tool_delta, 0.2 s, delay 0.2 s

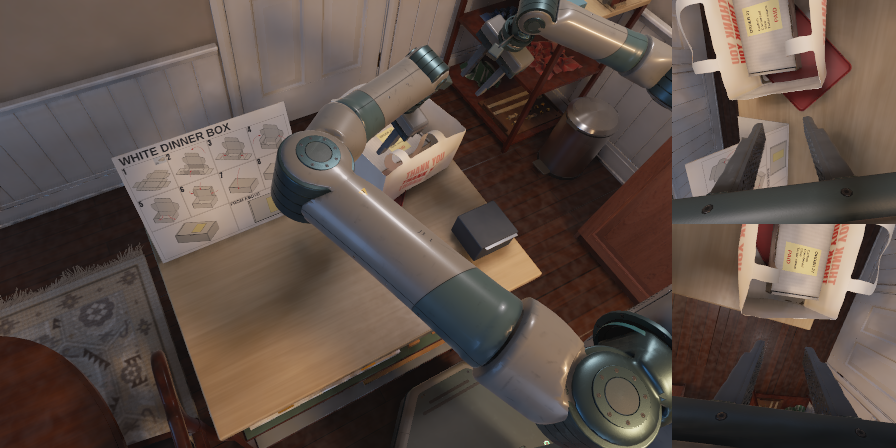R 380 810 902, -16 95 27, -58 -31 75, 50. L 122 809 705, -22 95 22, 57 31 -76, 50. Base. Camera 1106, 3 86 51, 100 -4 0

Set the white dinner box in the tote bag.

done
